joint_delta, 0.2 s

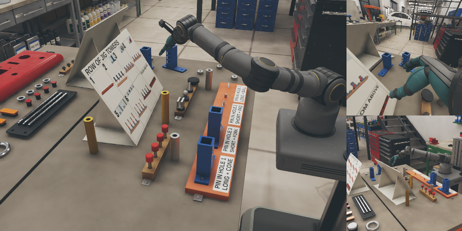R joints -40 74 -100 73 60 55 75, 655 -130 1071, 63 -5 -78, -7 -100 0, 67, tips 13 -1 105, 18 79 105, 3 79 106. Torso joints 530. Base. Camera 294 1009 1521, 23 -81 -54, -96 -27 0

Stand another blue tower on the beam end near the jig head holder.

R499500500500500500500499t500501500i500500500m500500500 B536462500
